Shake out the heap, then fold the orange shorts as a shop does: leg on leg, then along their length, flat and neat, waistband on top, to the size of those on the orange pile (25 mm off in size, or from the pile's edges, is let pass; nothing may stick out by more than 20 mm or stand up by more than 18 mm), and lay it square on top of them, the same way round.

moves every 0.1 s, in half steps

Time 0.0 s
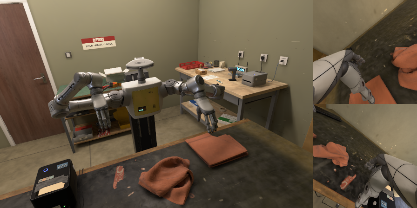C524 R425616457500600500535500406104t509490633i525612635m507613635r489613631e343609494 L557631453500600500465500594104t509510633i525388635m507387635r489387631e601619538

R501498504 L501498504
R508504500t500502500i500499500m500499500r500499500 L497502497t500498500i500501500m500501500r500502500
R518516496500498500500t500509502i500495501m500497500r500496500 L489508488500504500500t500491502i500505501m500503500r500504500
R529526491500496500500t500503500i500497500m500497500r500497500 L483516479500506500500t500497500i500503500r500503500
R535534490500496500500t500508501i500496501r500495500 L482520473500506500500t500492501i500505501r500504500
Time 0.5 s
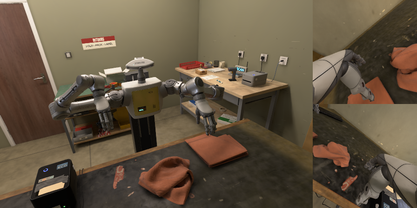C524 R429620455500600501537501407097t510496634i525608636m507610635r489610631e345611491 L554634450500600501467499595097t510504634i525392635m506390635r489390631e599620536

R540538489498496500500t500518502i499490502m500495501 L479524470498506500500t500482502i499510502m500505501r500503500
R543542490498496500500t500500499i500498500m500497500 L476526469498506500500t500500499i500502500m500503500r500503500
R546544487500494500500t500497499i500499499m500496500r500496500 L472528468498508500500t500503499i500501499m500504500r500504500
R550548484500494498500t499494498i501501498m500496499 L471528464500508500500t499506498m500504499r500504500
R554552483500494498500t500502500i500498500m500495500r500495500 L468532458500508500500t500498500i500503500m500505500r500505500
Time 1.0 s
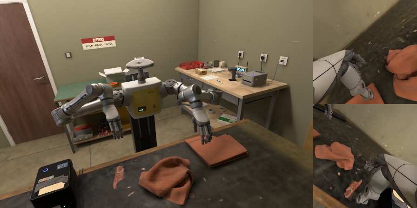C524 R441632451500600500541500409087t510500634i525603635m506604635r489604631e352617484 L547641440500600501474499596087t510500634i525397636m506396635r489396631e594624530

R554554483500494500500i500496500m500495500r500496500 L467532456498508500500i500504500m500505500r500504500
R556554483500494500500t501504500i500495500m500495500r500495500 L468532458498510500500t501496500i500504500m500505500r500505500
R558554484498494499500m500495500r500495500 L468532460498510500500i500503500m500505500r500505500
R556554485498494499500t500503500i500496500m500495500r500495500 L468532460498510500500t500498500i500504500m500505500r500505500
R554552485498494500500t501503500i500495500m500495500r500495500 L468532460498508500500t501497500m500505500r500505500
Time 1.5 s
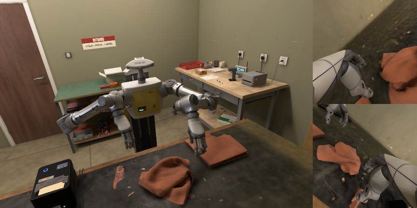C524 R455647446500600500545500411075t511505634i525596636m506596635r489596631e362626476 L539650429500600501482499598075t511495634i524403636m506404635r489404631e585629522

R552550484500494500500t501504500i500495500m500495500r500495500 L470530460498508500500t501496500i500504500m500505500r500505500
R550548486500494498500i500495500m500495500r500495500 L473528463498508500500i500504500m500505500r500505500
R544544488500494498500t501504500i500495500m500495500r500495500 L474524467498508500500t501496500i500504500m500505500r500505500
R539538489t501504500i500495500m500496500e534536486 L477522471498506500500t501496500i500504500m500504500
R535532490498496500500t501504500i500496500m500496500r500497500 L480520474498506500500t501496500i500504500m500504500r500503500
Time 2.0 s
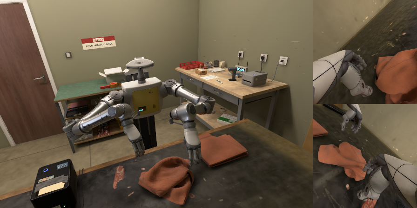C524 R466658442500600501549501413061t512511634i525588635m506588635r489589631e371635471 L532657419500600500488499599063t512489634i524409636m506412635r489411631e577631517

R531528493t501504500r500498500 L483518479t501496500i500504500r500502500
R523518495t500504500i500498500 L489510486498504500500t500499500i501500500m500501500
R510508500500498498500t501513499i500492499m500496499 Lt501487499i500506499m500504499
Rt500501500i500499500m500499500 L500498502t500499500i500502500m500501500
R501498504t500499500i500502500m500501500 Lt500495500i500503500m500501500
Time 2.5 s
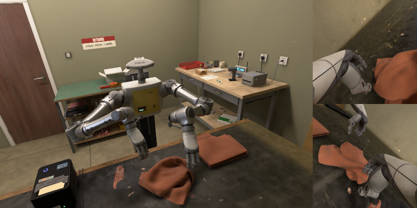C524 R470662440500600500551500414049t513519634i525583635m506585635r489587631e374638470 L530659416500600500491500600051t513482634i525415635m506415635r489413631e574633515

Rt499495500 Lt499504500i500499500m500498500
Rm500501500 Lm500499500
hold
R501496506 L503496505
R501494506
hold
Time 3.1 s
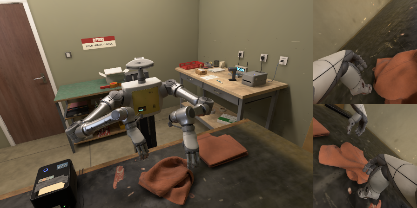C524 R470662441500600500551500414055t513515634i525586635m506586635r489587631e374638470 L530659416500600500491500600055t513485634i525414635m506414635r489413631e574633515

hold
hold
L497506503500492500500
L492516502500486500500t500499500r500501500
L487526499500480500500i500501500e479510488
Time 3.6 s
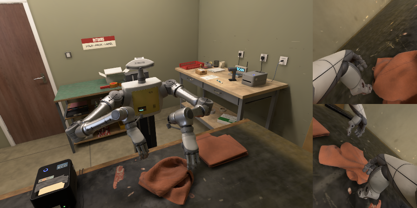C524 R470662441500600500551500414055t513515634i525586635m506586635r489587631e374638470 L529662416500600500484500599054t513484634i525414635m506414635r489413631e573634514

L487528497500478498500m500501500r500501500
L487530499500474498500t500495500i500502500
L490534500500472500500t500499500i500501500r500501500
L490536500500474500500
L494536501500480500500
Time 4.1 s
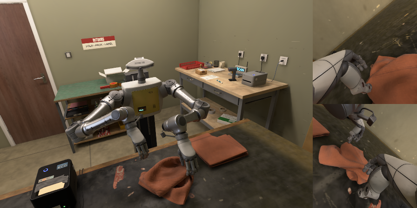C524 R470662441500600500551500414055t513515634i525586635m506586635r489587631e374638470 L526670415500600500462500593051t513483634i525416635m506415635r489414631e567638512

L497534503500488500500
L499532504500494500500
L499530502
L499526502500498500500
L499522502
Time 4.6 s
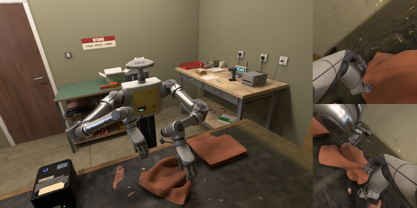C524 R470662441500600500551500414055t513515634i525586635m506586635r489587631e374638470 L525679415500600500458500591051t513483634i525416635m506415635r489414631e565643512

L501516504498498500500
L503508503498498500500
hold
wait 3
Lt500499500i500501500m500501500r500502500
Lt500497500r500504500
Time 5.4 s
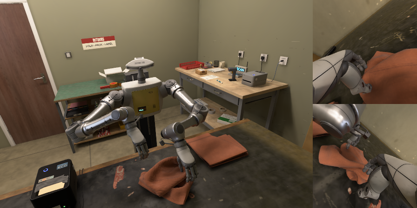C524 R470662441500600500551500414055t513515634i525586635m506586635r489587631e374638470 L525680415500600500457500590051t513482634i525416635m506415635r489416631e565644512

Lt501486498i500508499m500504499r500505500
Lt500499500i500502500m500502500r500501500
Lt500492499i500505500m500503500r500502500
L500500502t499503501i500500501m500500501
Li500499500
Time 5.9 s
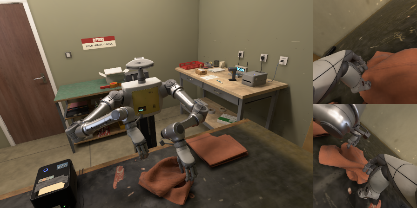C524 R470662441500600500551500414055t513515634i525586635m506586635r489587631e374638470 L525681415500600500457500590040t514476634i525421635m506418635r489420631e565644512

Li500499500m500502500
L501498504t500499500i500502500m500502500r500502500
Li500503500m500505500r500503500
Lt501490498i500504499m500502499r500505500
Lt500499500i500501500m500501500r500501500
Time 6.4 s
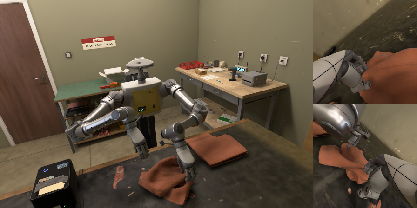C524 R470662441500600500551500414055t513515634i525586635m506586635r489587631e374638470 L525681415500600500457500590033t515472633i525424635m506422635r489424631e565644512

Lt500498500i500502500m500501500r500501500
Lt501484496i499510498m500506499r500504500
Lt503466488i498520495m500512497
Lt504464485i498521493m500513496r500505500
Lt501480491i499513496m500509498r500505500
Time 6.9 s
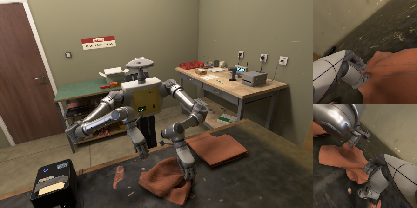C524 R470662441500600500551500414055t513515634i525586635m506586635r489587631e374638470 L525681415500600500457500590001t519452628i523436633m506434632r489429631e565644512

Lt499490497i500510498m500504500r500506500
Lt499492498i500509498
Lt499494499m500503500r500505500
Lt499496499i499508498r500504500
Lt499496499r500504500
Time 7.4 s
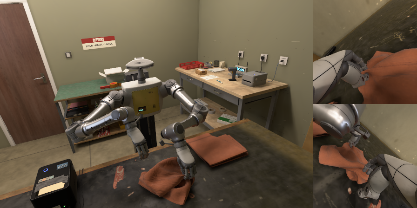C524 R470662441500600500551500414055t513515634i525586635m506586635r489587631e374638470 L525681415500600500457500590001t518452630i525436634m506435634r489437631e565644512

L500500502t500492497i499510497m500504499
Lt501481491i498516494m500508498
Lt501480490i498517493m500508497r500501500
L501498504t502476487i497519492m500509496r500502500
Lt503472484i497522490m499511495
Lt503471484i497523490
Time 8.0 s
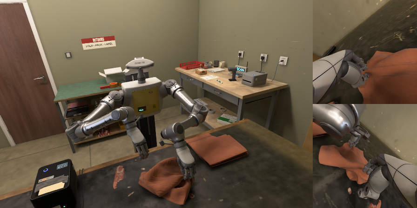C524 R470662441500600500551500414055t513515634i525586635m506586635r489587631e374638470 L525681415500600500457500590000t519452630i527437635m506437634r489440631e565645512

Lt503471484m499512495r499501500
Lt503472484i489518492m500512495r499502500
Lt503473484i489519492m500511496r500503500
Lt503473484i490523490
Lt503473484i493526488m500511495r500502500
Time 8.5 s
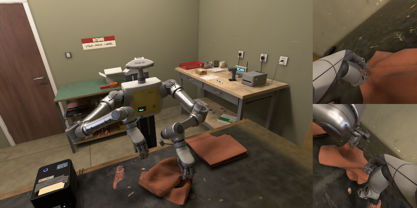C524 R470662441500600500551500414055t513515634i525586635m506586635r489587631e374638470 L525681415500600500457500590000t519447629i532438635m505440634r489442632e565645512

Lt503473484i489523489m500512494r500502500
Lt503473484i489524489m500512495
Lt503473484i493528488
R499496502498500500500 L500494502t503473484i493529487
R493494504498498499500 L500490502t503472483m501512494r500501500
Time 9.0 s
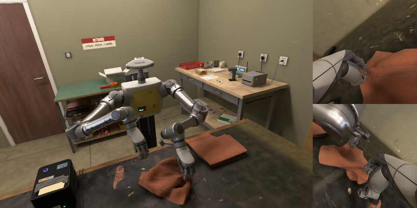C524 R470662441500600500551500414055t513515634i525586635m506586635r489587631e374638470 L525681415500600500457500590000t519447629i527435637m505441635r489444632e565645512

R487492505495496497500 L501484504t503472483i493529486
R485490506495496495500 L501480504t503472483e499486496
R482488504495494495500 L501476504t503472483e499480494
R482488504495494495500i500501500 L500472502t503472483
R481488505493494496500 L501470504t503472483
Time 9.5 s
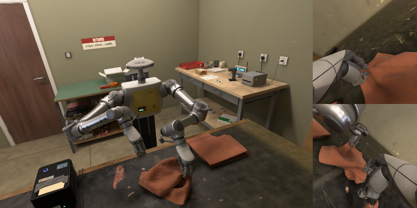C524 R466660441504600496554495416055t513515634i525586635m506586635r489587631e367637473 L525677415500600500457500590000t519447629i528435637m506441635r489445632e565641511

R479486507493494496500 L499464504t503472483
R477486505492492494500 L499460504t503472483
R477486505492492494500t500499500m500501500r500501500 L499456502500502498500t503472483
R475486506492492494500 L499452504498504499500t503472483
R475484506492492494500 L497446505493506497500t503472483
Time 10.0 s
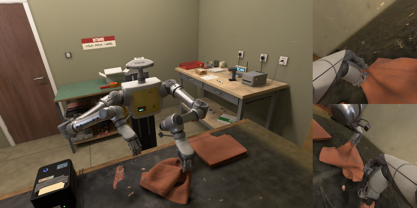C524 R460656441510599489559485421056t513515634i525587635m506587635r489588631e358636479 L524666415501600499458501591000t519447629i528435637m506441635r489445632e565636510

R475484506492492494500 L494440508491508498500t503472483
R473484506492492494500i500501500 L492436508489510498500t503472483
R470486505492490492500 L492432510489510498500t503472483
R473484506492490492500 L490430511491510496500t503472483e506464501
R473484506492492492500 L486424511491510496500t503472483
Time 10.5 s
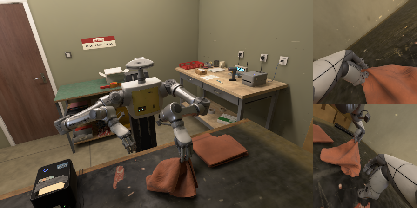C524 R453653442518597483564476427057t513515634i525587635m506587635r489588631e347635488 L522651416503600491466510593000t519447629i528435637m506440635r489445632e568629511

R475484506492492494500t500499500m500501500 L484422512491510498500t503472483
R474486504492492494500r500501500 L487420513491508498500t503472483
R474486504492492494500 L485420514491508498500t503472483
R475486506492492494500 L483420514491508498500t503472483
R477486505492492494500i500501500 L483420514491508498500t503472483e494458499
